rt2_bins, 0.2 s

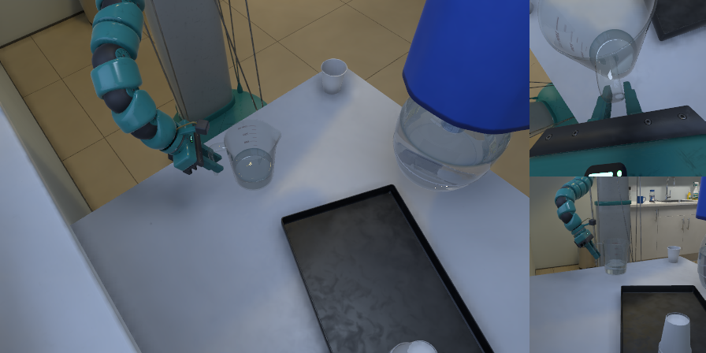R 600 -328 827, 26 50 -82, 89 -46 0, 22. Camera 1122 -548 1584, -46 31 -83, 62 78 -5

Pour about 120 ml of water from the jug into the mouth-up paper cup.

0 128 128 128 129 128 128 254
